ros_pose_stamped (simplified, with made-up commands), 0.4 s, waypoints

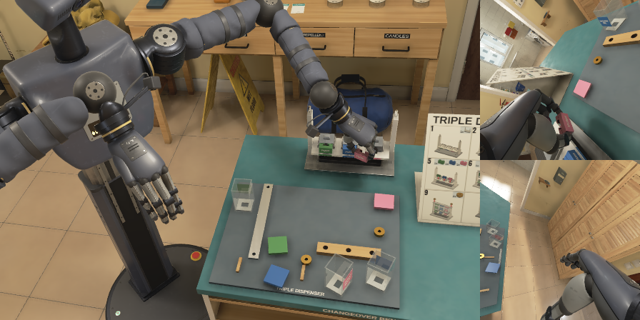R 484 -59 445, 0 0 -100, 100 0 0, 96, tips 15 -12 123, 21 106 124, 4 106 125, -13 107 122, -28 104 102. L 477 550 119, -5 25 -97, -98 -22 0, 21, tips 15 -22 124, 15 -71 126, 6 -45 63, -10 -43 56, -22 -42 51. Base. Camera 1115 -274 1123, -60 39 -70, 63 77 -12
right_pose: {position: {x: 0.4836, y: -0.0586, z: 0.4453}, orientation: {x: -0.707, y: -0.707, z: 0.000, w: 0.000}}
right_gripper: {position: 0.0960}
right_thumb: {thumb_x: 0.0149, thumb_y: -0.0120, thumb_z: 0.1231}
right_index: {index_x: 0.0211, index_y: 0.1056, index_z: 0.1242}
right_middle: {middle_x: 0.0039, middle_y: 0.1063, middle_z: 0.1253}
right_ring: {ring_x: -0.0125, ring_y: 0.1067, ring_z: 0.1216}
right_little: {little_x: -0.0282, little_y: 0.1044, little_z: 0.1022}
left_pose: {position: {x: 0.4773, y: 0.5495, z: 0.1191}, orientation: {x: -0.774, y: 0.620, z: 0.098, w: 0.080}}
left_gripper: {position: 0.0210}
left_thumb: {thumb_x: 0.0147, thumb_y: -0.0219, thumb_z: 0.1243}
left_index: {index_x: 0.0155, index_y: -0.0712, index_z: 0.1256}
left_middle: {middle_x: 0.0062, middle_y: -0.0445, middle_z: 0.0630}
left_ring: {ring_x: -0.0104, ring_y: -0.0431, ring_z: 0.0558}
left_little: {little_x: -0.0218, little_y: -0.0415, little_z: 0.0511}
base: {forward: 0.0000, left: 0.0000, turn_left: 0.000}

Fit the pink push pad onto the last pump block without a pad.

right_pose: {position: {x: 0.4838, y: -0.0586, z: 0.4452}, orientation: {x: -0.707, y: -0.707, z: 0.000, w: 0.001}}
left_pose: {position: {x: 0.4735, y: 0.6088, z: 0.1136}, orientation: {x: -0.881, y: 0.455, z: 0.113, w: 0.060}}
left_gripper: {position: 0.0063}
left_thumb: {thumb_x: 0.0167, thumb_y: -0.0379, thumb_z: 0.1203}
left_index: {index_x: 0.0175, index_y: -0.0542, index_z: 0.1216}
left_middle: {middle_x: 0.0062, middle_y: -0.0446, middle_z: 0.0629}
left_ring: {ring_x: -0.0106, ring_y: -0.0434, ring_z: 0.0554}
left_little: {little_x: -0.0214, little_y: -0.0415, little_z: 0.0512}
